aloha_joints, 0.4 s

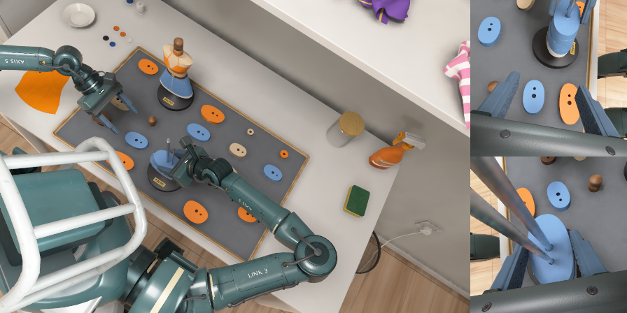R joints 105 47 -114 128 -74 30 -20, 349 -16 123, 1 71 -71, 100 -3 -1, 53. L joints 109 71 -111 123 -51 52 -54, 368 148 159, -1 -71 -70, -100 1 0, 71. Torso joints 327. Base. Camera 60 -212 1074, 40 4 -92, 51 -84 18
[1.906, 1.233, -1.937, 2.146, -0.894, 0.909, -0.934, 0.64, 1.839, 0.815, -1.989, 2.226, -1.292, 0.522, -0.345, 0.48, 0.327, 0.000, 0.000, 0.000]

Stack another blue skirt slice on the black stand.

[1.905, 1.233, -1.937, 2.146, -0.894, 0.909, -0.934, 0.64, 1.839, 0.815, -1.989, 2.226, -1.292, 0.522, -0.345, 0.62, 0.327, 0.000, 0.000, 0.000]
